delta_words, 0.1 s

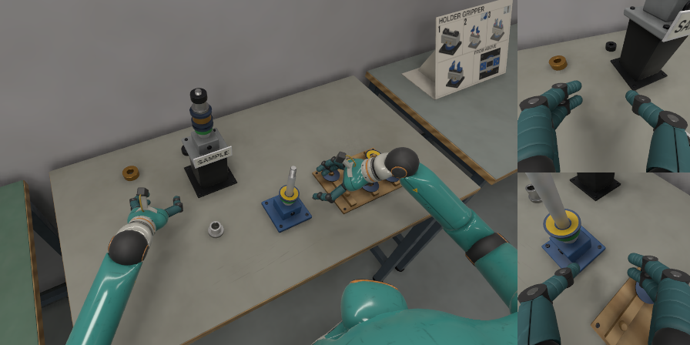R 193 733 549, -63 72 28, 29 -12 95, 67, tips 0 -43 145, 12 42 146, -12 42 147. L -240 732 485, 0 53 85, 100 0 0, 61, tips 0 40 146, 12 -39 147, -12 -38 147. Base. Camera 824, 2 78 62, 100 -3 0

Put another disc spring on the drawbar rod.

R right 24 down 17 away 38 tipnear 2 tipright 5 open 1t500500500i500501501m500500500 L right 0 open 1t500500500i500499500m500500500
